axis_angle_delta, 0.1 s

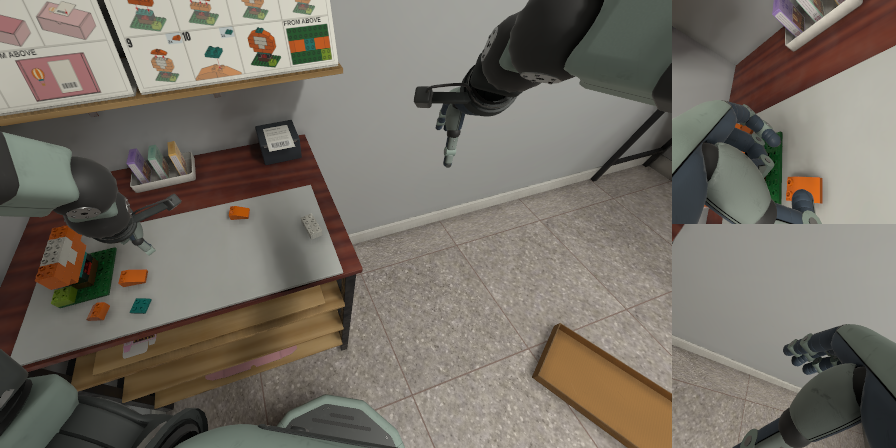R 550 -116 1104, 0 0 -100, 100 0 0, 81, tips 13 -10 103, 18 89 104, 3 90 105, -11 90 102. L 389 434 928, 0 -1 -100, -52 -85 1, 28, tips 13 -11 91, 13 -68 91, 5 -36 62, -8 -34 55. Base. Camera 128 11 1399, 60 8 -79, 14 -99 0

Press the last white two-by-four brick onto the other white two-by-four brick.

right position: 0.0 0.0 0.0; rotation: 0.99 -0.15 0.08 0.1
left position: 2.2 -4.0 -1.0; rotation: -0.01 0.00 -1.00 15.1; gripper: 2.9; thumb: 0.0 0.0 0.0; index: 0.0 -0.1 0.0; middle: 0.0 0.0 -0.1
base: 0.0 0.0 0.0
